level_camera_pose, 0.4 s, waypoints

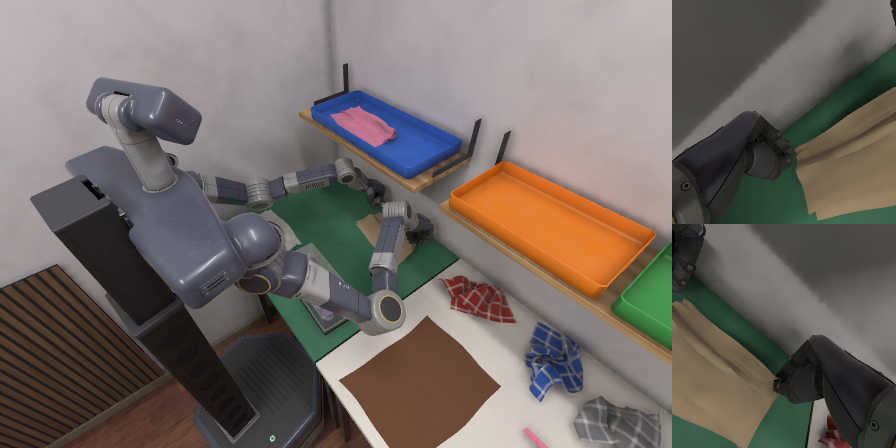R 216 854 798, 3 100 2, 75 -3 66, 0, tips 14 35 125, 17 50 125, 4 47 125, -12 47 121, -27 49 109. L 101 856 977, 3 100 1, -84 3 -54, 0, tips 14 -41 123, 22 -50 126, 4 -49 125, -13 -50 122, -28 -53 109. Base. Camera 915, -4 69 72, 100 6 0
R554714450503600502575497566000t500500500i500500500m500500500r500500500l500500500 L525714494503600501416503446000t500500500i500500500m500500500r500500500l500500500 B500500500

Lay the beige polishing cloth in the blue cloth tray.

R554714450503600502575497566001t503525491i502487495m501495497 L526714494503600501415503447000t501499500i500502500r500499500
